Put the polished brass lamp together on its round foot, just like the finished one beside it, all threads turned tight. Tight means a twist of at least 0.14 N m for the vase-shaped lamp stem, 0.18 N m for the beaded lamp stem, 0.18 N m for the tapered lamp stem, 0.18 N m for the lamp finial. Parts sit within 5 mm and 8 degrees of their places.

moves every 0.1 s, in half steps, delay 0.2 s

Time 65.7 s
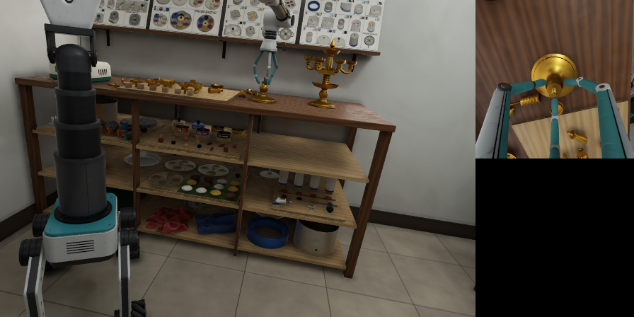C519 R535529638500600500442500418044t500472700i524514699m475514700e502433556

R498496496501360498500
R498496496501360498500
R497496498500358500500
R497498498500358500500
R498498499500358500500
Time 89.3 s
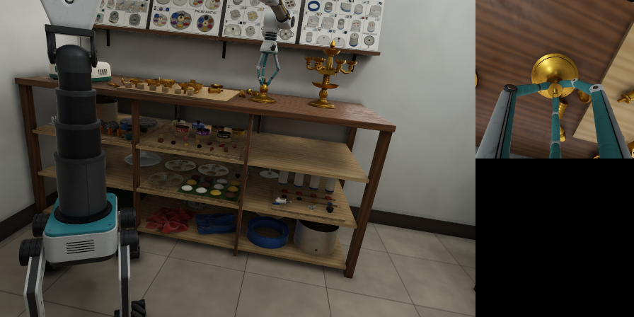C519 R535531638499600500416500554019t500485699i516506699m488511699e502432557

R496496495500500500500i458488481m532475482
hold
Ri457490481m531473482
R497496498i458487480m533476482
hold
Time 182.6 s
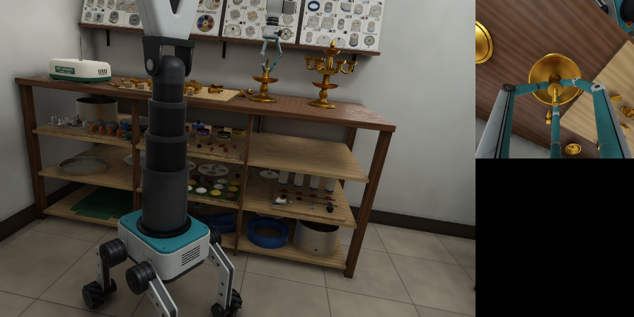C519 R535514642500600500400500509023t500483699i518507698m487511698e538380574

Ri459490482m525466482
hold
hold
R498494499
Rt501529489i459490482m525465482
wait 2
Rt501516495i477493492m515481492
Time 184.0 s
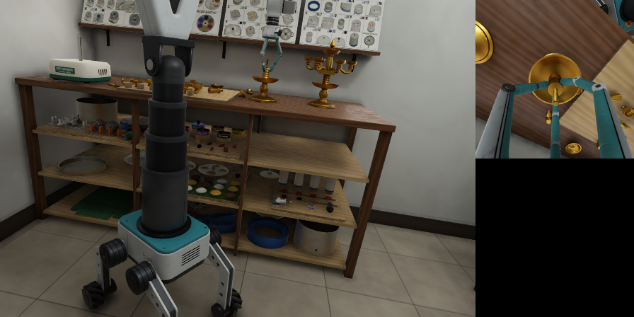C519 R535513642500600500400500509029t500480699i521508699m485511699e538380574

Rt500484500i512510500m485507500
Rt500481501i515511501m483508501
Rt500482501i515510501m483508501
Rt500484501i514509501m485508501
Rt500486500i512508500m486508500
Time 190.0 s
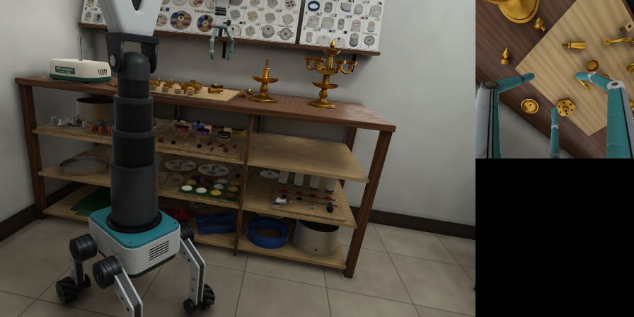C519 R464511677502600503402502480098t500444699i548528700m452528700e489387604

R390568575504478500500e437600583
R397568572506482502500e434596574
R410566563506486502500e428588563
R437564543504492500500e439572547
R464558522
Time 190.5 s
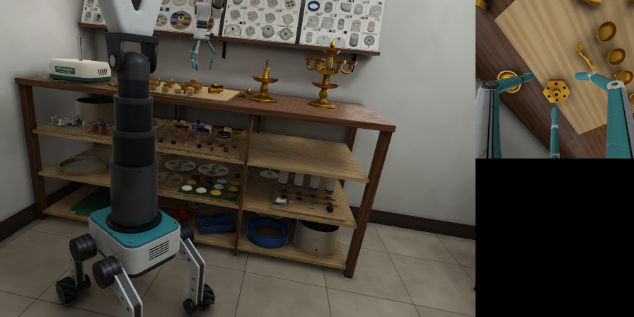C519 R442525693502600505406503466098t500444699i548528700m452528700e475405622

R486538507
R497516501
hold
hold
hold
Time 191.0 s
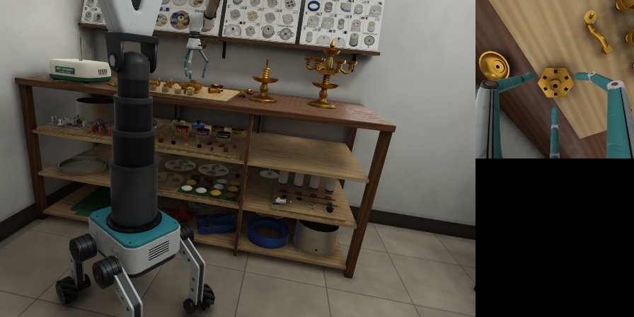C519 R436535698502600506407504464098t500444699i548528700m452528700e469412626

hold
hold
R502494494
hold
R500494493
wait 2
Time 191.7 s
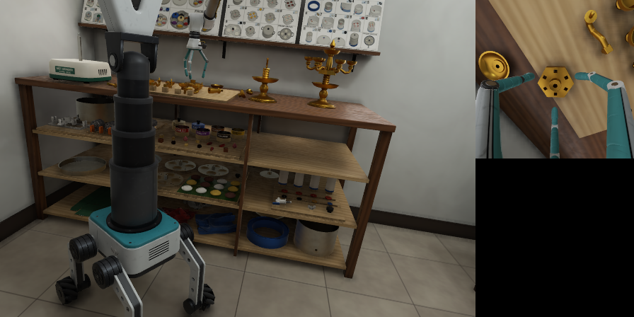C519 R436535698501600507407504464098t500444699i548528700m452528700e470411626

hold
R500510496
R500524496
R499538497
R499544497
R499540497
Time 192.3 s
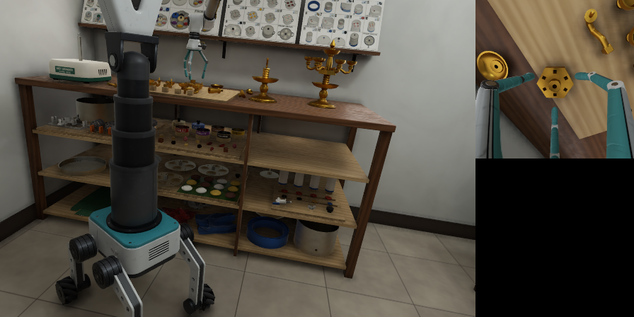C519 R436538698501600507407504464098t500444699i548528700m452528700e469414626

R499532497
R501518498
R499510497
hold
hold
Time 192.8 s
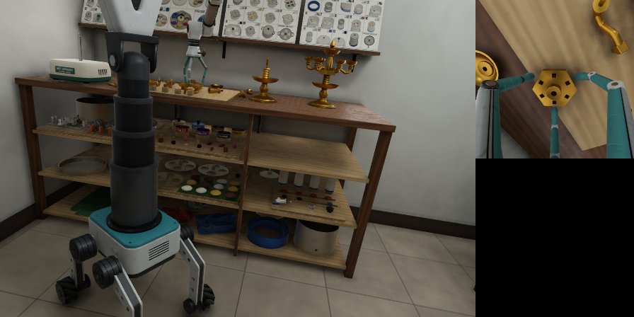C519 R436546698501600506407504464098t500444699i548528700m452528700e467418628

hold
Ri500501500
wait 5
Rt500505500i496498500m504498500
hold
Rt500505500m504498500
Rt500505500i496498500m504498500
Rt500505500i495498500m504497500
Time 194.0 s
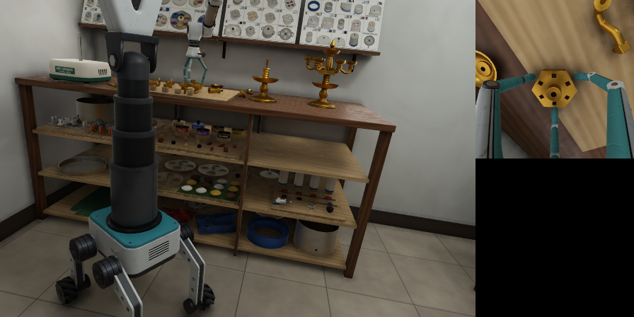C519 R436546698501600506407503464091t500449699i546526699m455526700e467418628

Rt500505500i496498500m504497500
Rt500501500i496497500m504497500
Rt500499500i496497500m501500500
Ri496497500
Rt500507499i493496499m507496499
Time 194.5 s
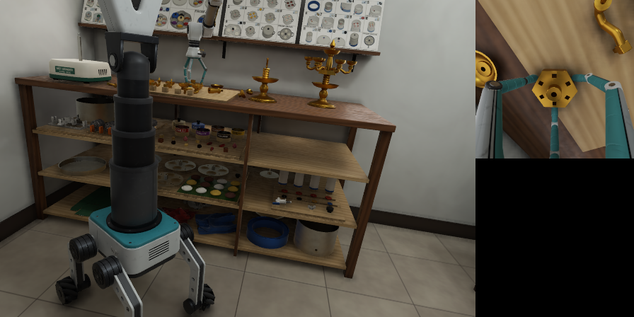C519 R436546698501600506407504464079t500454699i540523699m461523699e467418628

Rt500519497i478488496m523487495
Rt500531494i464479491m537479490
R500494496t500533493i460477488m540477488
R500488496
R500480496t500531494
R500472496
R504454493i461476488m540476488
R513432487
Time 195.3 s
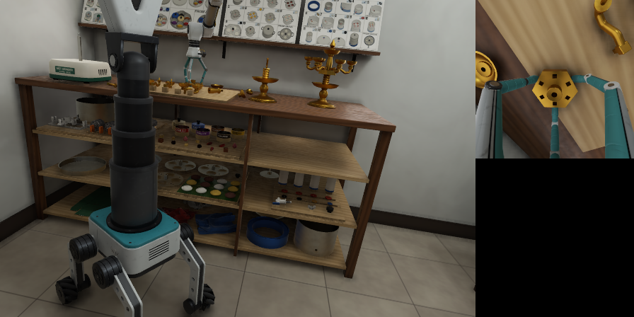C519 R436546698501600506407503464078t500455699i539523699m461523699e467417628

R536412473e544454476
R567412455e552434464
R594418442e564428453
R611424434e572432444
R617426433e578440438
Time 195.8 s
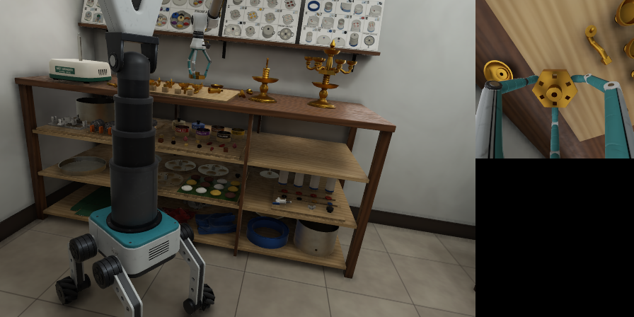C519 R446532693501600507407504464077t500455699i539523699m461523699e477404621

R622428429e577444433
R622426429e571446427
R623426427e566450423
R625426428
R625426428e568468416
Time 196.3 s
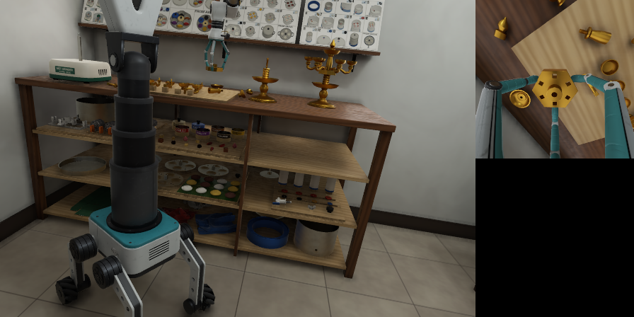C519 R472518678501600507407503464077t500455699i539523699m461523699e493388603

R625428428e565474413
R626428426i459477488m540477488e561478413
R626428426e551480414
R625426428e545484415
R623426427e541490417
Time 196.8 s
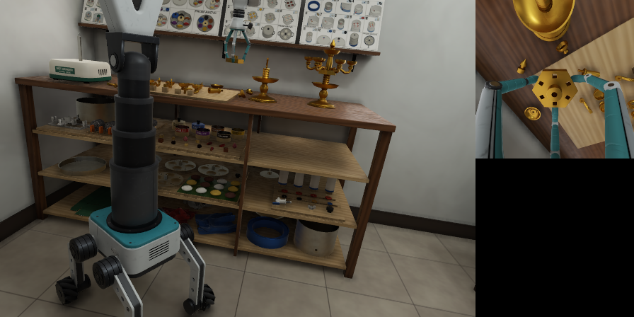C519 R503502660501600507407503464077t500455699i539523699m461524699e506379581

R625426428e539494421
R623430427e536500426
R618442431e534508436
R601462439e529516455
R565494461e524522485
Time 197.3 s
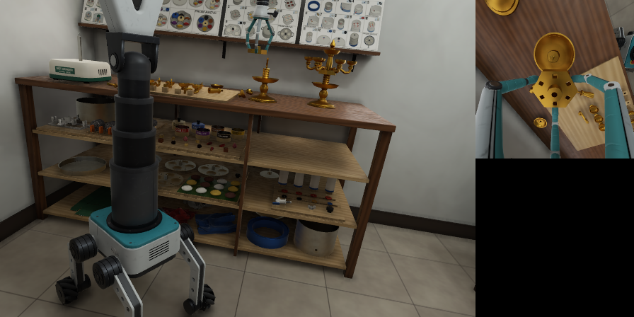C519 R529489645501600507407503464077t500456699i539523699m461524699e514376560

R530520479e518526509
R506524494e514524523
R498514499498500499500e509518523
R497498498e504512519
Re502508516
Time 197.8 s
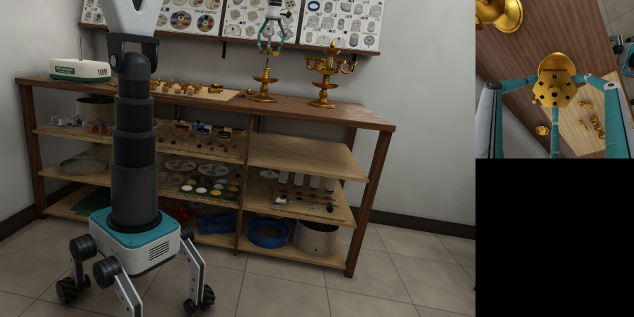C519 R536494641501600506407503464077t500456699i539523699m461524699e517379556

hold
hold
R497490498
hold
hold
R494490498
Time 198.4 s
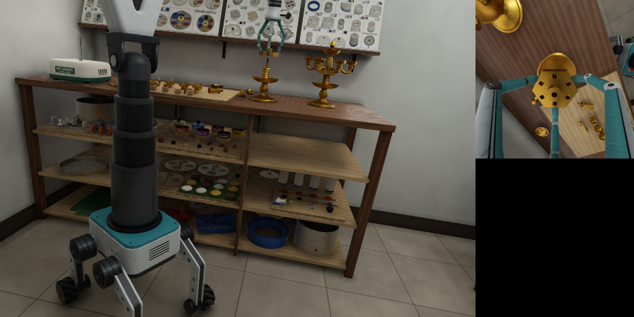C519 R536494641501600506407503464077t500456699i539523699m461524699e517378557

R493490500
hold
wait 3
R498494496
R498498496499500502500
R498502496
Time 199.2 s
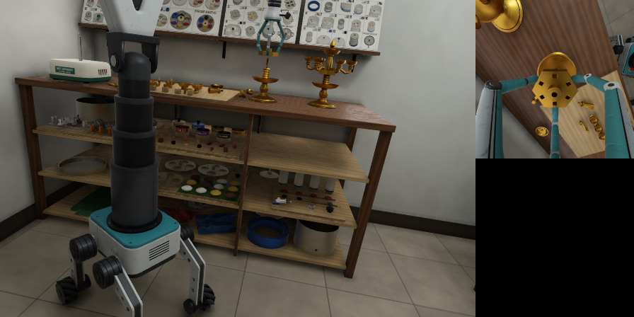C519 R535494642501600506407503464077t500456699i539523699m461524699e517378557

R498502499
R497502498
R497502498
R497502498
R498504496t500530494i459478488
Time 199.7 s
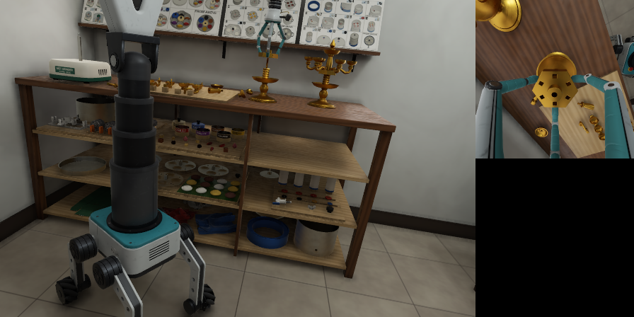C519 R536496642500600505407502464077t500456699i539523699m461524699e518380558

R498504496
R498504496
R497502498
R497502498
R497504498
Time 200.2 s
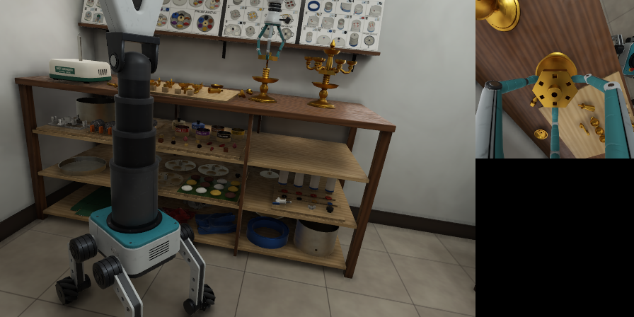C519 R536499641500600505407502464077t500456699i539524699m461524699e518381559

R495504497
R497504498
R497504498
R497504498
R497504498m541478488
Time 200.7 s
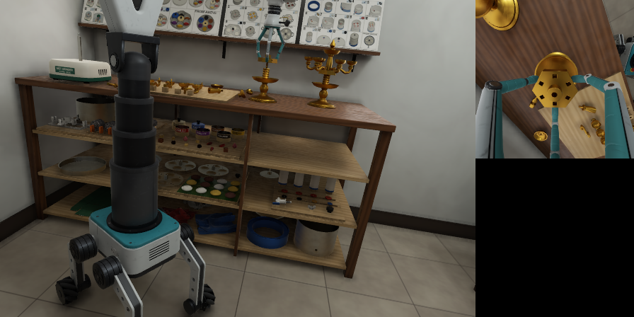C519 R536502642500600505407502464077t500456699i539524699m461524699e519382560

R497502498
R498502496
R498502496
R497504498
R497504498
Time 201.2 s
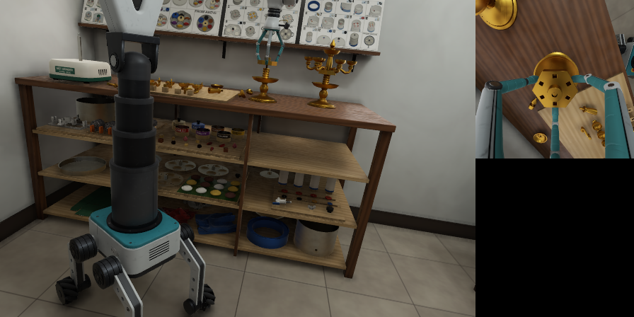C519 R536505642500600505407502464077t500456699i539524699m461524699e519383561

R497504498
R497504498
R497504498
R497500498
hold
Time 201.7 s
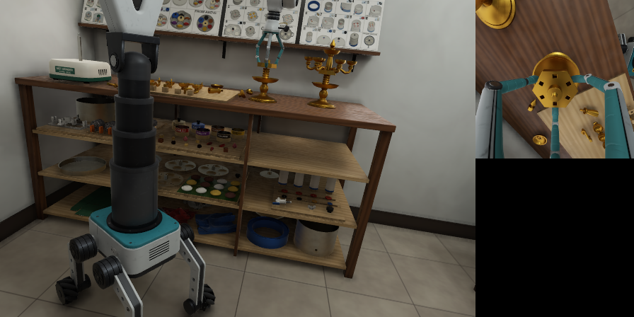C519 R535508642500600505407502464077t500456699i539524699m461524699e520385562

hold
R498500496t500521497i471484493m529484493
R498498496t500506499i491495499m509495499
Rt500499500i501500500m499500500
Rt500499500i501501500m499501500
Rt500498500i502501500m499501500
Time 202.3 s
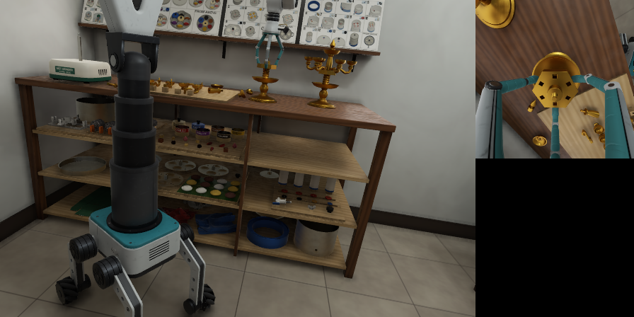C519 R535509642500600506407502464079t500455698i540524699m460525699e520385562

Rt500498500i502501500m499501500
Rt500494500i505503500m496503500
Rt500491501i507503500m492504500
Rt500493501m494502500
hold
R498496499
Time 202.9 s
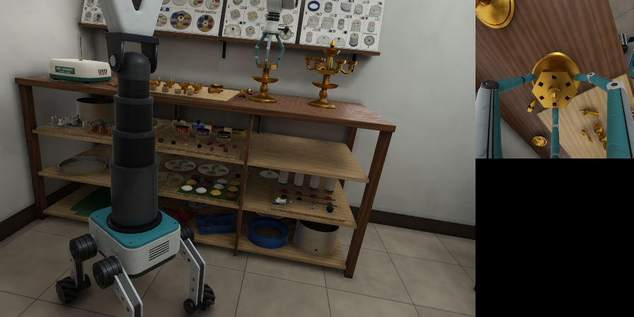C519 R535509641500600505407502464099t500444699i548528699m452528699e520385562

R498490499
R497482498
R497470498
R498460496
R498448496
R498442496
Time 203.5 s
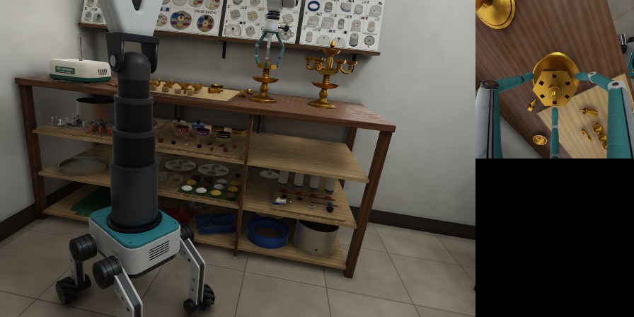C519 R536505641500600505407502464099t500444699i548528699m451528699e519383561

R498456496
hold
hold
hold
hold
